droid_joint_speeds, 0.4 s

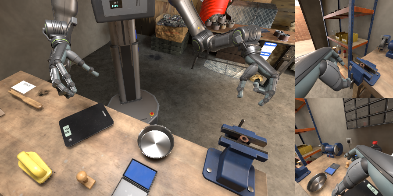R joints 14 24 136 16 -81 68, 618 -265 1138, 52 53 -67, 81 -55 20, 114, tips 18 -13 147, 25 124 148, 5 125 149, -15 125 145, -33 123 122. L joints 36 24 88 24 -66 44, 833 308 1077, 35 -45 -82, -90 -41 -16, 31, tips 18 -24 148, 18 -95 149, 7 -51 89, -12 -48 79, -25 -46 71. Torso joints 855. Camera 1081 -176 1463, -67 21 -71, 31 95 -1

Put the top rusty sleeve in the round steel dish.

[0.00, 0.00, 0.01, 0.00, -0.01, 0.00, 0.00, 0.000, 0.000, 0.000, 0.000, 0.000, 0.000, 0.000, 0.000, 0.000, 0.000, 0.000, 0.000, 0.000, 0.000, 0.000, 0.50, -0.44, -0.71, -0.97, -0.20, 0.49, 0.82, 0.001, 0.002, 0.001, 0.000, 0.008, 0.000, 0.000, 0.001, 0.000, 0.000, 0.000, -0.004, -0.003, 0.000, 0.000, 0.000]
